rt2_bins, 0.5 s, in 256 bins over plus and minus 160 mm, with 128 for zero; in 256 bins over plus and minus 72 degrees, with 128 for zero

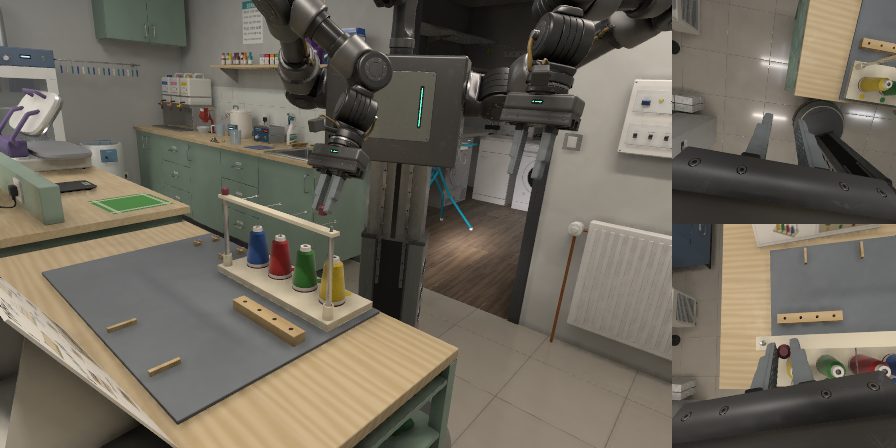R 483 -43 256, 48 -12 -87, -25 -97 0, 17. L 472 310 362, 19 -10 -98, -48 -88 0, 30. Base. Camera 1243 238 476, -90 -30 -30, -33 94 4

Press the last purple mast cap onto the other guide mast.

0 149 150 125 128 128 128 255 128 128 128 128 128 128 186 128 128 128
